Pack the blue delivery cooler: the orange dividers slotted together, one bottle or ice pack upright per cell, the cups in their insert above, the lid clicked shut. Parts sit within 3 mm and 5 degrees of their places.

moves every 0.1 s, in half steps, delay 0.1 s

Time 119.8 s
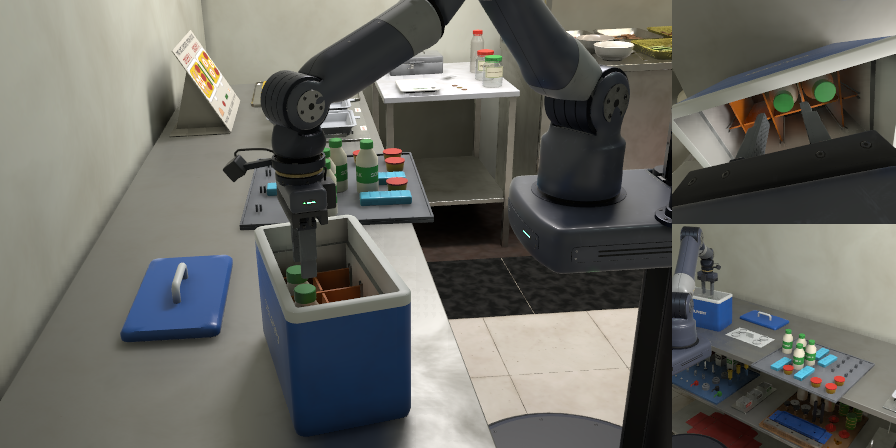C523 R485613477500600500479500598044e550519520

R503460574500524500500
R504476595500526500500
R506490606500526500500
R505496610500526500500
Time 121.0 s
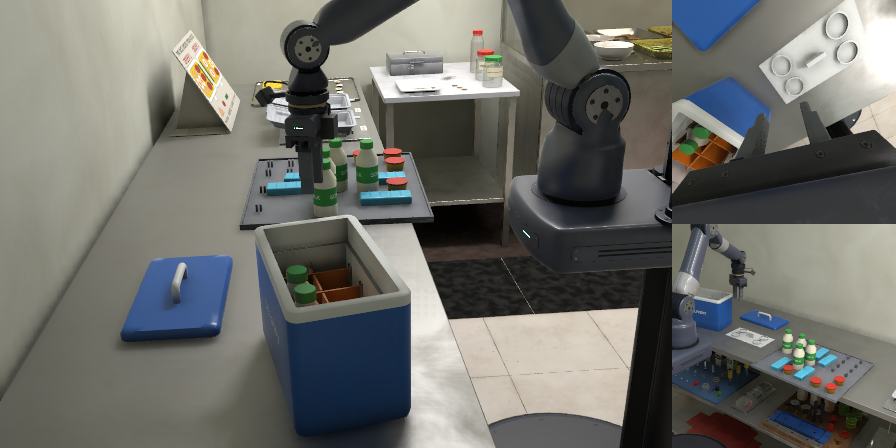C523 R488610541500600499530501595044e557504551

R506508608502520500500
R506510608502520500500
R506510608500522500500
R506510608500522500500
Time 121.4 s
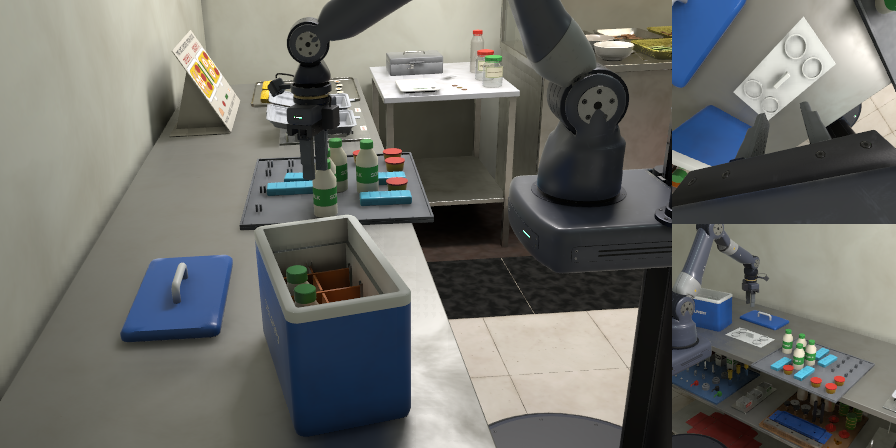C523 R488612564500600499545501589044e557504561

R505510610502522500500
R504510605502522500500
R504512607500522500500
R506512608500522500500
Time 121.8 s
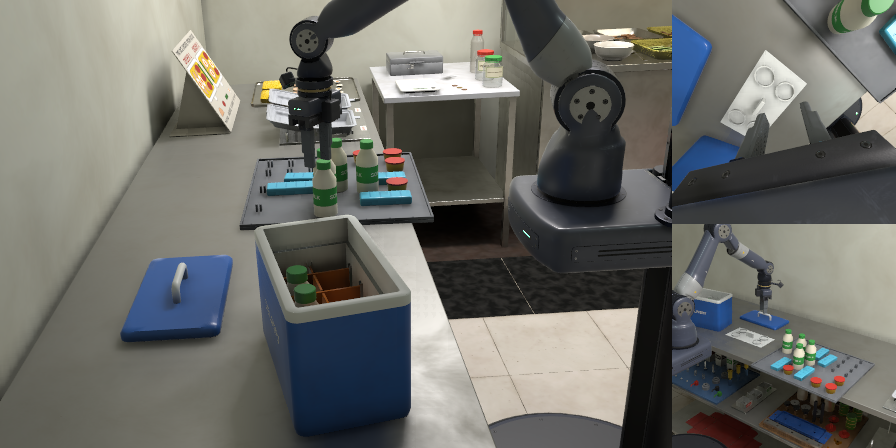C523 R489615588500600499559501581044e555506571

R506512608502522500500
R506512606502524500500
R506514606502526500500
R506516606500526500500
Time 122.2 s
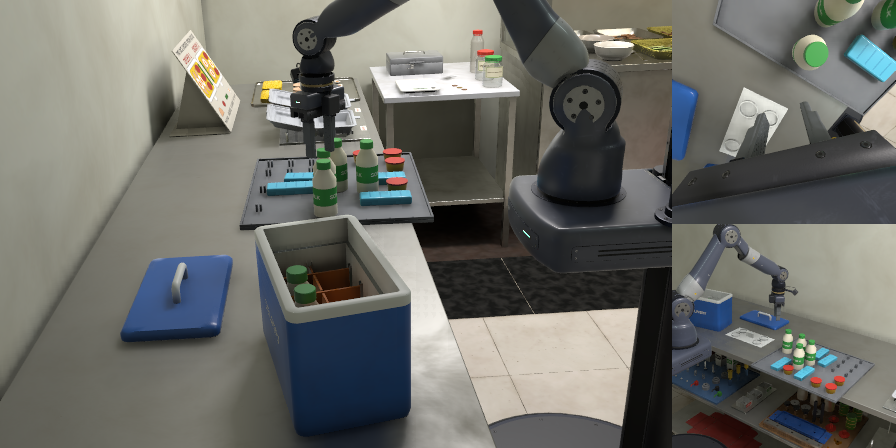C523 R490618611500600500573500569044e553510582

R503516589500524500500
R503516564502522498500
R503510533502514500500
R503504513
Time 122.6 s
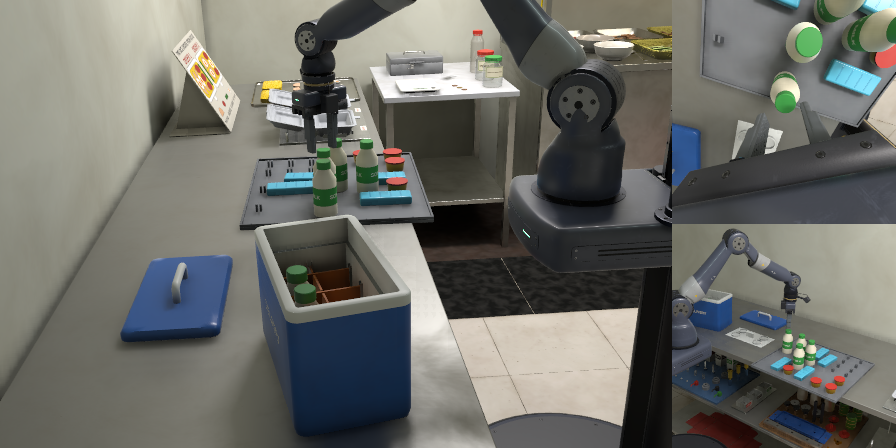C523 R491621625500600500582500557044e551515590

R502498502500502500500
hold
hold
R503520497
